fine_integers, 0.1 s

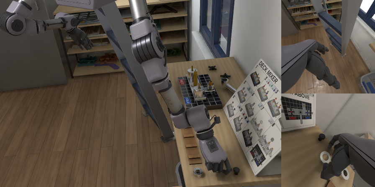R -124 -677 8, 0 0 -100, -48 -88 0, 30, tips 15 16 109, 24 77 110, 5 44 74, -11 40 66, -27 38 60. L 158 250 219, 9 -53 -84, -70 -63 33, 96, tips 15 12 123, 26 -105 124, 5 -106 125, -16 -106 122, -40 -102 103. Base. Camera -828 -941 867, 63 54 -56, 60 -80 -10
-12405,-67738,842,-30433,7744,-25,2987,1544,1569,10867,2370,7749,10983,500,4363,7417,-1129,3991,6599,-2708,3783,5987,15816,24989,21877,24389,-9709,4004,9600,1503,1198,12309,2592,-10544,12443,500,-10621,12529,-1612,-10633,12168,-3973,-10204,10317,0,0,0

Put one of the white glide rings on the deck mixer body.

-12407,-67715,252,-30431,7760,-32,3002,1555,1574,10867,2362,7766,10987,500,4409,7406,-1129,3982,6636,-2710,3782,5996,15824,25002,21882,24388,-9709,4005,9600,1503,1198,12309,2592,-10542,12444,500,-10619,12530,-1611,-10633,12168,-3972,-10202,10318,2,-16,-3
